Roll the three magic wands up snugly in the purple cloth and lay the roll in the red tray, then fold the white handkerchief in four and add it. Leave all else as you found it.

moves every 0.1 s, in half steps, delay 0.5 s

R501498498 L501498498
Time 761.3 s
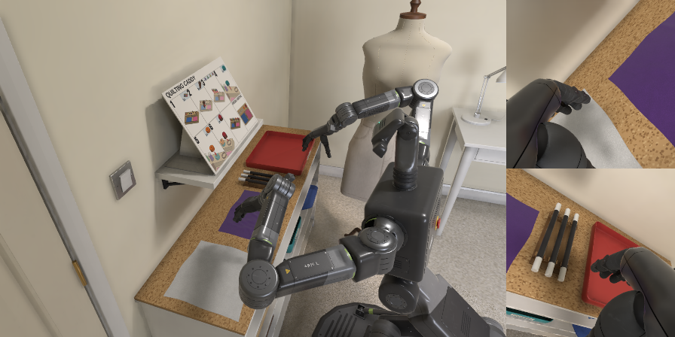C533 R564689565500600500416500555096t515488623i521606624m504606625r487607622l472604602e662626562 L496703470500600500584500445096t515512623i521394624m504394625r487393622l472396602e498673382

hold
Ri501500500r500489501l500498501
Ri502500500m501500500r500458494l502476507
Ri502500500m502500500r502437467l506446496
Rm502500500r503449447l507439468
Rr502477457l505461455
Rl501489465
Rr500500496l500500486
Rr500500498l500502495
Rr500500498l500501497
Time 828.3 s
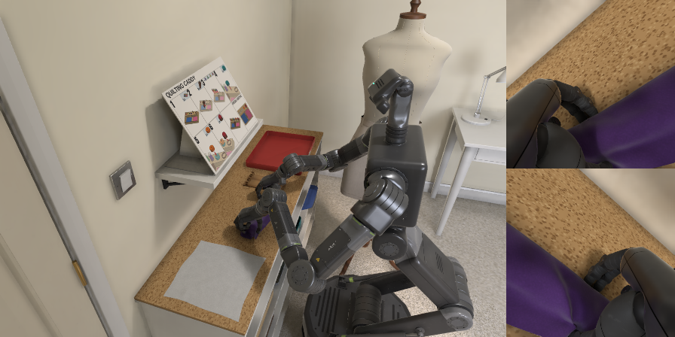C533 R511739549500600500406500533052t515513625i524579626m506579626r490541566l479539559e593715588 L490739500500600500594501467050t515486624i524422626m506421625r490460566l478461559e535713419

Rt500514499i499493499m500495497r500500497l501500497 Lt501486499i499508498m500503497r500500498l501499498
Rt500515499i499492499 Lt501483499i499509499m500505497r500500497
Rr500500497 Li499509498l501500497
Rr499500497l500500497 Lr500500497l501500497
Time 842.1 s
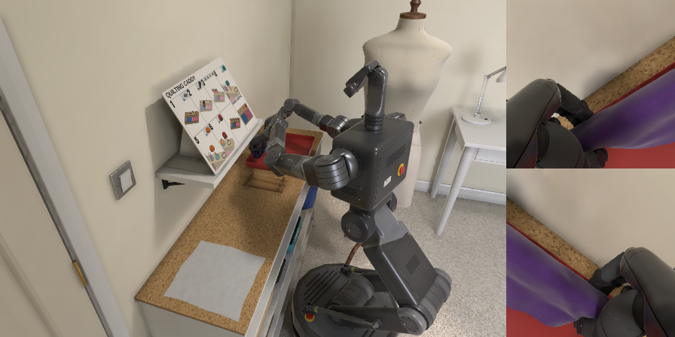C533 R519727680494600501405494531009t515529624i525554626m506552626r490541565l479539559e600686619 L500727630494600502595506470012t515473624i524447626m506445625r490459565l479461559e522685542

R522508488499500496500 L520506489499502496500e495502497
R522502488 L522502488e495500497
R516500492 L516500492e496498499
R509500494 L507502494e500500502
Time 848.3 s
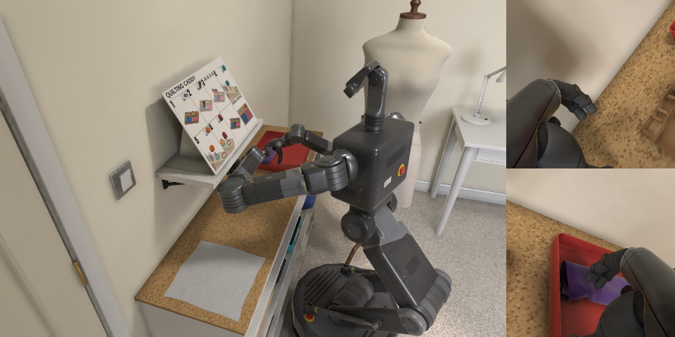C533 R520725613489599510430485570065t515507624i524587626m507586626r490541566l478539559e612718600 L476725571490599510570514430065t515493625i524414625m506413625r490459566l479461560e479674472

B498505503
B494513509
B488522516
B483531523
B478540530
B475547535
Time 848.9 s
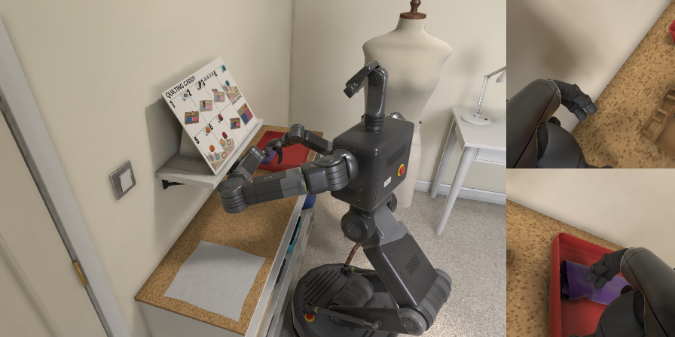C533 R520725613490599510430486570065t515507624i524587626m507586626r490541566l478539559e612718600 L476725571490599510570514430065t515493625i524414625m506413625r490459566l479461560e479674472

B471553539
B469558542
B467561545
B465563547
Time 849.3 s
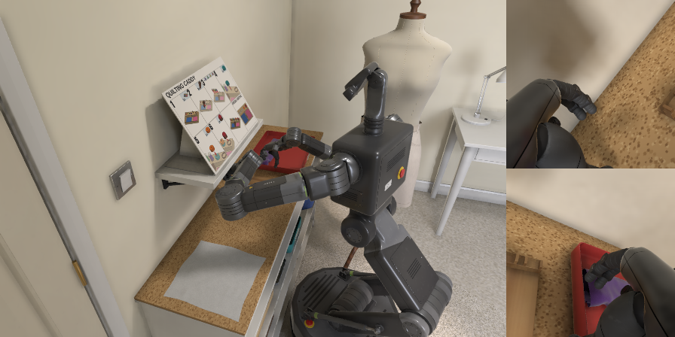C533 R513725602489599509427486567065t515507624i524587626m507586626r490541566l478539559e605718591 L471725558490599509573514433065t515493625i524414625m506413625r490459566l479461560e478673458

B465562547
B466561546
B467560544
B470555540
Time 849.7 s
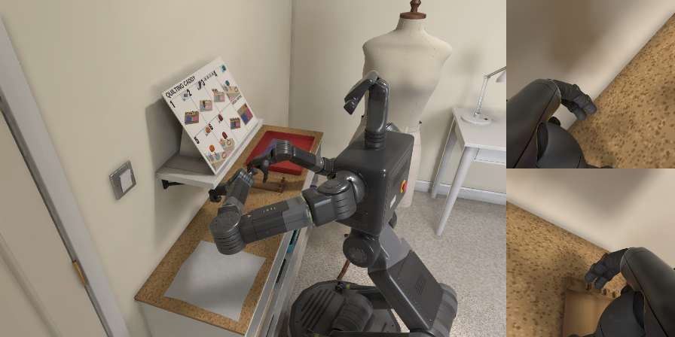C533 R497725567488599508420486559065t515507624i524587626m507586626r490541566l478539559e590718568 L460725520489599508580514441065t515493625i524414625m506413625r490459566l479461560e478674422

B473550537
B477543532
B481535526
B485527520
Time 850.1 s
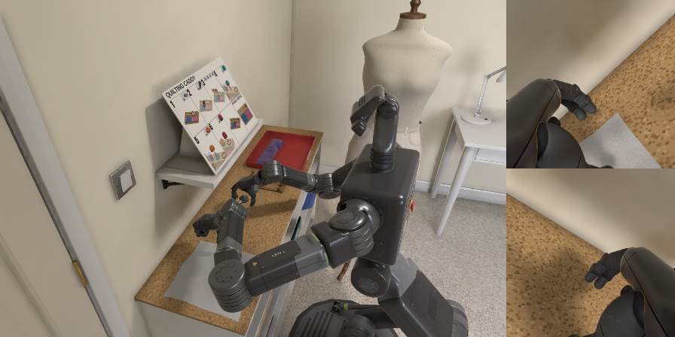C533 R481725518487599506412486546065t515507624i524587626m507586626r490541566l478539559e571718529 L452725465488599506588514454065t515493625i524414625m506413625r490459566l479461560e485674367

B490518514
B495509507
hold
hold
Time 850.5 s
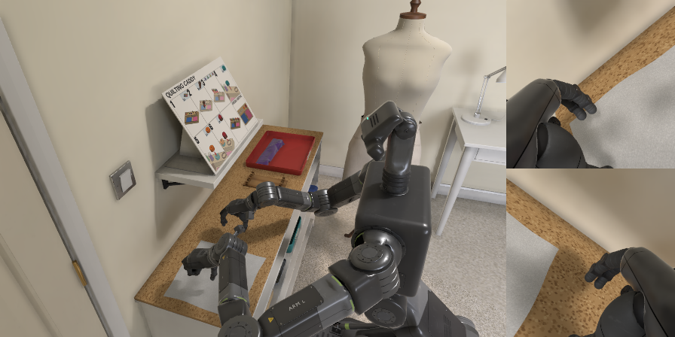C533 R475725487487599505409486538065t515507624i524587626m507586626r490541566l478539559e565718510 L451725432487599505592514462065t515493625i524414625m506413625r490459566l479461560e492674342

hold
hold
hold
hold
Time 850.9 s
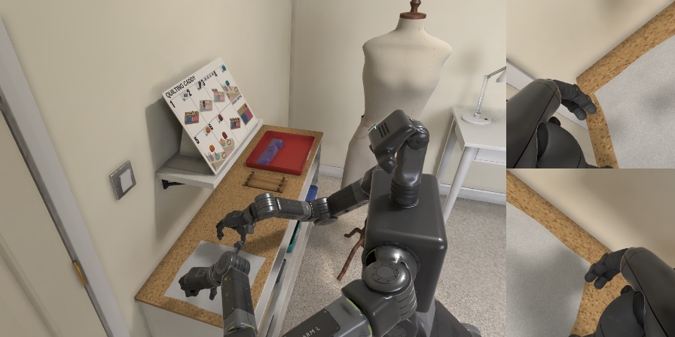C533 R474725472486599505407486534065t515507624i524587626m507586626r490541566l478539559e562718500 L452725416487599505593514466065t515493625i524414625m506413625r490459566l479461560e496674328

hold
L502498501
hold
hold
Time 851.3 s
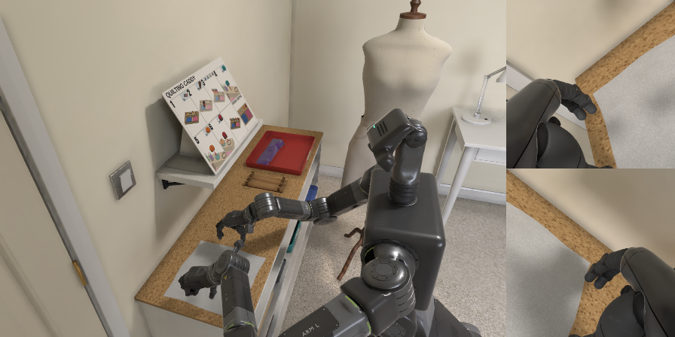C533 R473725473487599504407486534065t515507624i524587626m507586626r490541566l478539559e562718500 L452725417487599504593514466065t515493625i524414625m506413625r490459566l479461560e496674328

R503514503499500494500t500502500i500499500m500498500 L503514503499500494500t500499500i500502500m500502500
R504532507495498487500t500505500i500496500m500495500 L503532505495500487500t500495500i500505500m500505500
R504548509494498483500t500505500m500495500 L502546508494498483500i500505500
R504548509494498483500t500505500i500496500m500496500 L502548508494498483500t500496500i500504500m500505500
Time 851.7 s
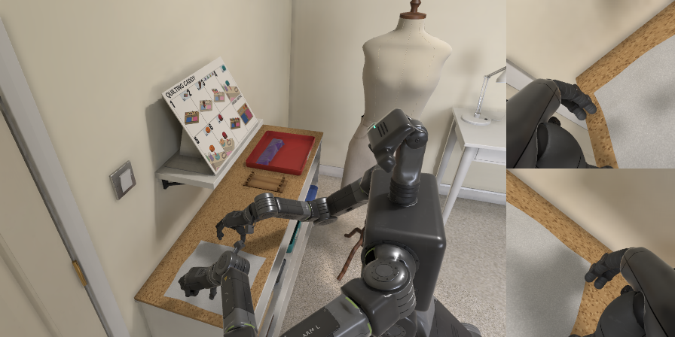C533 R473725473487599505407486534065t515507624i524587626m507586626r490541566l478539559e562718500 L452725416487599505593514466065t515493625i524414625m506413625r490459566l479461560e496674328

R504542507497500488500i500499500m500498499 L503542505m500501500
R503530503497500495500t500509500i500496500m500495499r500500498l501500499 L505532503499500494500t500491500i500505500m500504500r500500498l500500498
R502526501500500498500t500501500i500499500m500499500r500499500l501500500 L504524501t499500500i500501500m500501500r500501500l500500499
R502520501t500499500i500498500m500501500r500500501 L502520500t500494500i500503500m500504500r500500499
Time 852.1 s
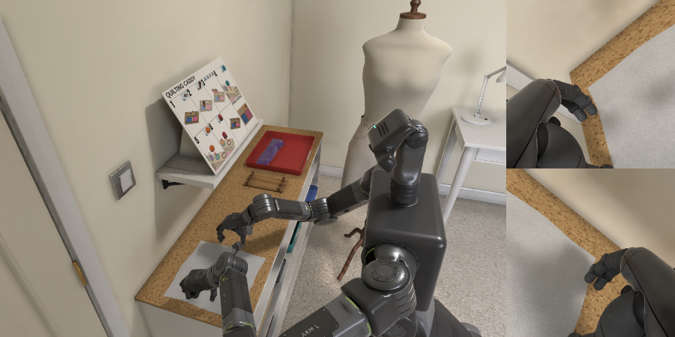C533 R474730474494600502406493533058t515511624i524584626m506582626r490541566l478539559e563718499 L452730417494600502594506466057t515490625i524418625m506417625r490459566l479461560e496675330

R502514501r500500501 Lt500503500i500498500m500499500r500500501l500500501
L502506500
Rt500497500
hold
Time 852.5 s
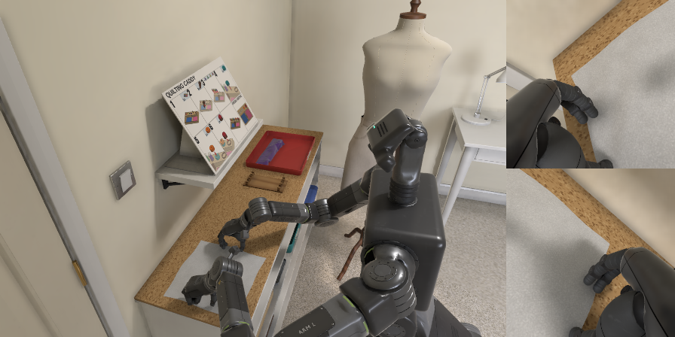C533 R474738474500600500406500533047t515517624i524580626m506578625r490540565l479539559e564719499 L453738418500600500594500467048t515484625i524422625m506421625r490460565l479461559e495678333

Rt500496500 Lt500502500i500498500m500498501
Rt500504501i500495500m500495501 Lt500495500i500505500m500504500
hold
Rt500504500i500495500m500495500 Lm500505500
Rt500505500i500494500m500494500 Lt500495500i500505500m500504500
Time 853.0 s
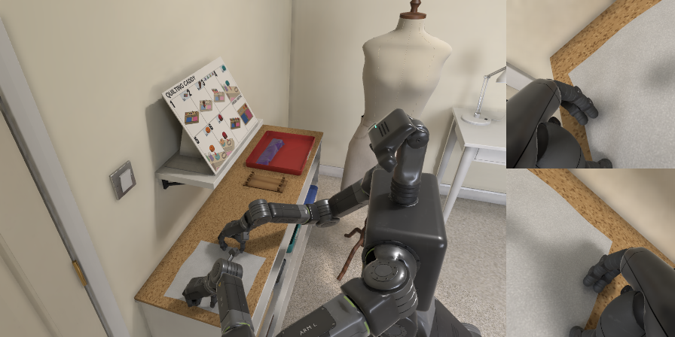C533 R474739474499600500406499533050t515515624i524580626m506580625r490540566l479539559e564719499 L453739418500600501594500467050t515486624i524421625m506421625r490460566l478461559e496679333

Ri500494500m500494500 Lt500495500i500505500m500504500
Rt500505500i500494500m500495500 Li500505500m500504500
Rt500506500i500494500m500494500 Lt500494500i500505500m500504500
Ri500494500m500494500 L500506500i500505500m500504500
Rt500506500i500494500m500494500 Lt500493500i500506500m500504501
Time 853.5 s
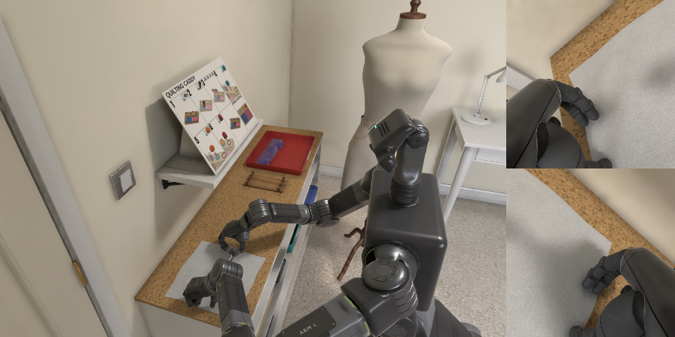C533 R474739474499600500406499533044t515517625i524575626m506576626r490540566l479539559e564719499 L453739418500600501594500467045t515485625i524425625m506425625r490460566l478461559e496679333

Rt500502500i500494500m500494500 Lt500493499i500506499m500504500
R500506502500500500500i500494500m500494500 Lt501492500i500507500m500505500
Ri500493499m500494499 Li500506500m500505500
Rt500502499i500493499m500494499 Lt501498500i499505500m500505500
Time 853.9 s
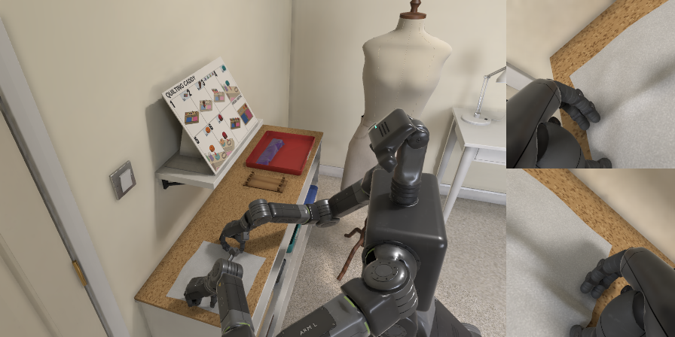C533 R475739474500600500406500533037t515517625i524568626m507571626r490540566l479539559e564719499 L453739418500600501594500467041t515484625i524428626m506429625r490460566l478461559e496679333

Ri500493500m500494500 Li499507499m500505500
Li499508499m500505500
Ri500494500m500495500 Lm500505500
Ri500494499m500494500 Li500502500m500505500
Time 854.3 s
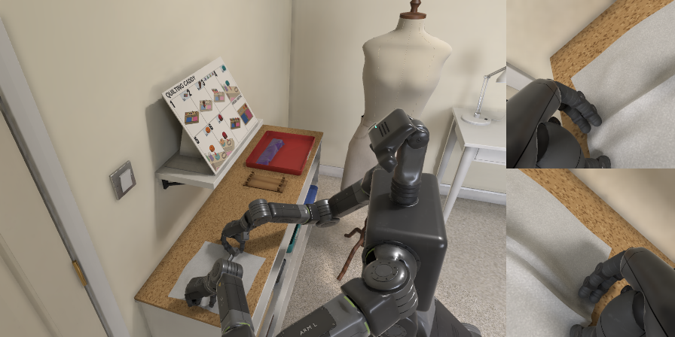C533 R475739474500600500406500533030t515517625i524561626m507564626r490540566l479539559e564719499 L453739418500600501594500467032t514482625i524434625m506434625r490460566l478461559e495679333

Ri500494498 Lm500505500
Rm500494500 Li500500499m500505499
Rm500495500 Lm500505499
Rt500507499m499499499 L504506499498500499500m500505500
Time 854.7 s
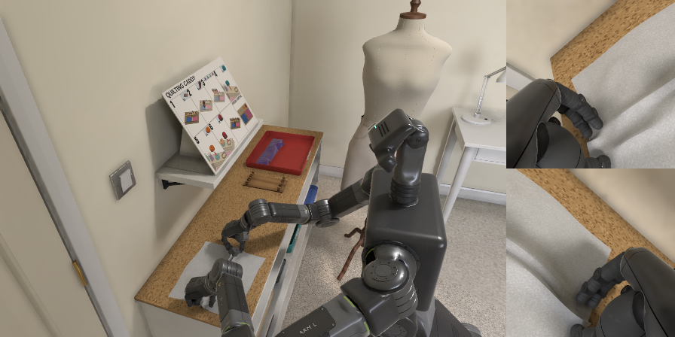C533 R474739474500600500406500533022t515518624i524554626m507557626r490540566l479539559e564719499 L452739418500600501594501467027t514482625i524439626m506440625r490460566l478461559e495679333

Rt501512499i499498500m499498498r500500498l500500498
Rt501516498i498496499m499497498r500500497 Lm500504500
Rm500496498r500500497l500500497 Lt501491499i499502500m500501499
Rt501511498i499496499m500496499r500500497 Lt501486498i499505499m500502498r500500497l501500498
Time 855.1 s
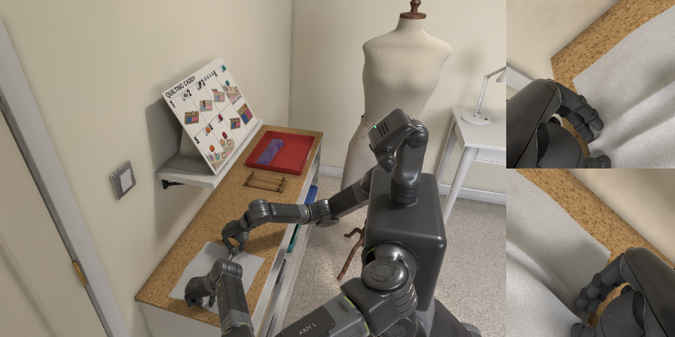C533 R474739475499600500406499533014t515519624i524546624m507551625r490540566l479539559e564719499 L452739418499600501594501467024t515481625i524439626m506446625r490460566l478461559e496679333

R500504502t501509498m500496499r500500497l501500498 Lt501483497i499507498m500503497
Rr500500497l501501498 Lt501487497i499507498m500504498r500500497l501499497
Rr500500497l500501498 Lt500491498i499505499r500500497l501500497
R500496502t501509498m499497499l500500498 L501496498500500502500m499503500r500500497
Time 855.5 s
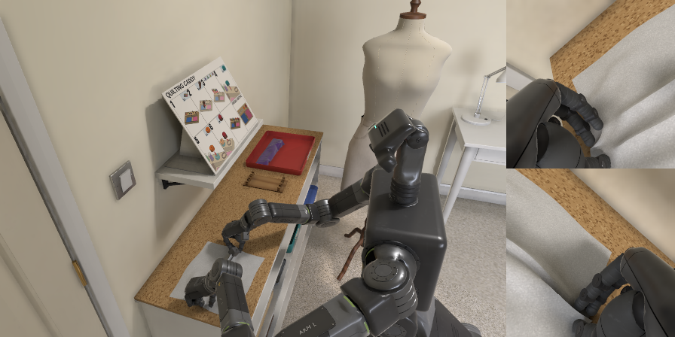C533 R475739474500600500406500533005t515526624i523545624m506547624r490540564l479540558e564719499 L452739418500600500594500467020t515481625i524439625m506451625r490460566l478461559e495679333

R500482502501500504500r500501497l500500498 L502480500501500504500t499494499i500503499m499504499r500500497l500500498
R500466502501500506500l500501498 L502466500r500500497l500500498e498482492
R504460501501500506500t501509498l500501498 L502458501501500506500t499494499i500503500m500504499l500500498e497478495
R504466501501500504500r499501499 L504468499r500499497l500499498
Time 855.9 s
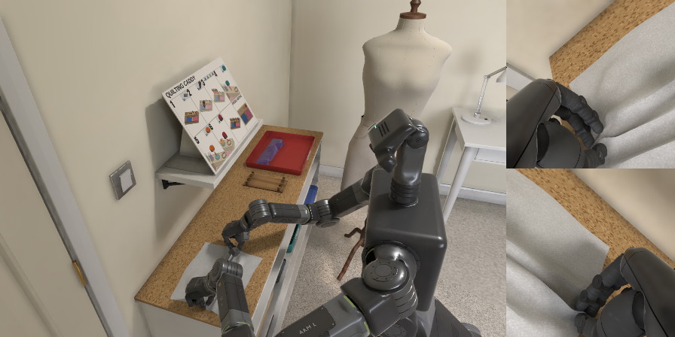C533 R475739474500600500406500533000t515530623i523544623m506544623r490540561l479540555e564719499 L453739418500600500594500467003t516467623i523444624m506454623r490460563l479461557e495679333

Rl500501499 L504482499t500493498i499503499l500499498
Rr500501499 Lt500492498i499504499
Rr500501499 Lr499499499l500499499
R502498500r500501499
